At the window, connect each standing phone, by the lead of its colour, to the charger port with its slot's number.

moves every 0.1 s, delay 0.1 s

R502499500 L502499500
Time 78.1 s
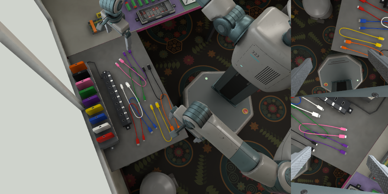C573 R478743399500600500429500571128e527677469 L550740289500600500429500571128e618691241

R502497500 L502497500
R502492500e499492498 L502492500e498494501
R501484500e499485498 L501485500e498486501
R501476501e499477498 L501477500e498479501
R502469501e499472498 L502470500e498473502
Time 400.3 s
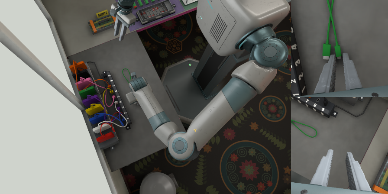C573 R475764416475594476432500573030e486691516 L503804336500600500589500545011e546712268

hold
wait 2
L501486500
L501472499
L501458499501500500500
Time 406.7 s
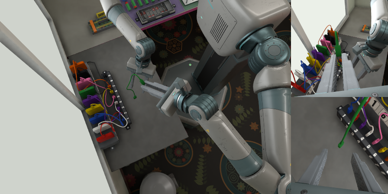C573 R500775345483591461409500541055e468713443 L509703326434557550560500580011e611680232

R506508499500523500500
R506508499500524501495
R506508499500524501500e513522474
R506508499500523501493e513521475
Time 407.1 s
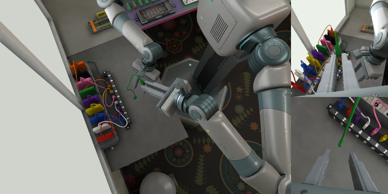C573 R502778344473591468423500564044e472721435 L509703325434557550560500580011e611680232

R502509497499521500500e512517479
R497508494499519500494
R490507491500513500500
R485506489500507500495
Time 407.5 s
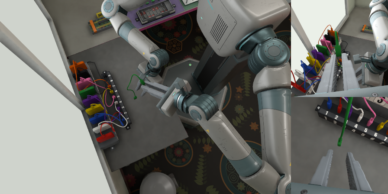C573 R502781343467591474439500579031e475725429 L509703325434557550560500580011e611680232

R483505488
R483503489
R488501493
R494500497
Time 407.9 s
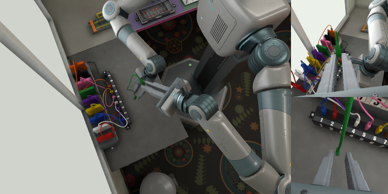C573 R497783339465591476444500583026e476726427 L509703325434557550560500580011e611680232

hold
R500499500500500501474
hold
hold
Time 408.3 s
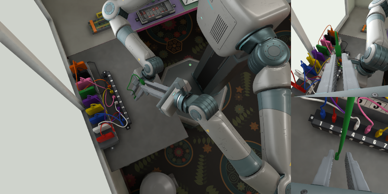C573 R495783338465591476444500583024e476726427 L509703326434557550560500580011e611680232

hold
hold
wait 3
R496497510500501500500 L492507497
R491494518500502499500 L481515492501500501500
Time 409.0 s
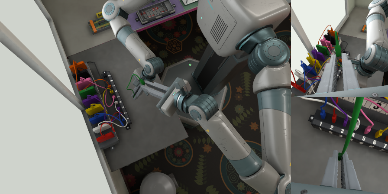C573 R495783338464590476444500583008e476726427 L509703325434557550560500580011e611680232

R483490529500504499500e489492528 L469527487
R478488536500505499500e488489535 L460535483
R474488541500506500500e487487540 L458542482
R472488542500507500500 L459547484
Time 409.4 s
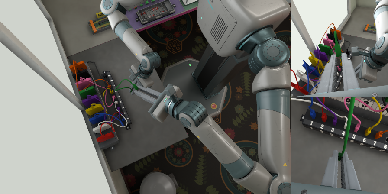C573 R490780347464591478447500585008e472723438 L498712321434555551561499580011e606686233

R469490542500507500500 L465553490500499501500
R467492540500507500500 L472557495
R463496537500507500500 L482560500e487529507
R462498532500506500500 L493559504
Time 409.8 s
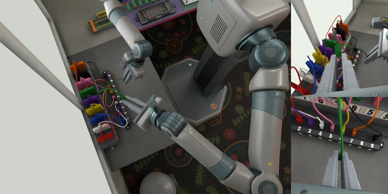C573 R479777361463591481454500589008e470719453 L486730317434555551560499580011e601696236

R466500522500505500500 L504547506
R473501512 L512533506
R480501503500502500500e498493505 L516520505
R483502498500502500500 L519515504
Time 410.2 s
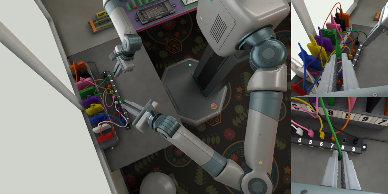C573 R469778368462591482459500591008e470717460 L486745319433555550560500580011e602702237

R480505495 L522516505
R476510493 L525519504
R475512492 L522520504
R479513492 L516518502
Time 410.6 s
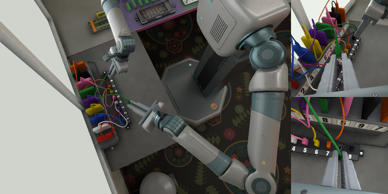C573 R463780366462591483460500592008e469716460 L493751320433555550560500580011e607704237

R487509495 L509511502
hold
R498501500
hold
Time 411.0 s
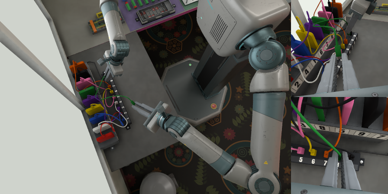C573 R457783364462591483460500592008e470717459 L497756320433555550560499580011e611706237

hold
hold
R500507501499500502500
R499514500499500503500
R499517500
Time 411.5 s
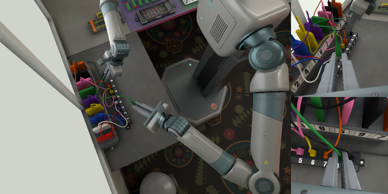C573 R457785364461590483460500592008e470718459 L497756320433555550560499580011e611706237

R499515500
R500511501e502504499
R501510502e501503499
R501508501e501502499
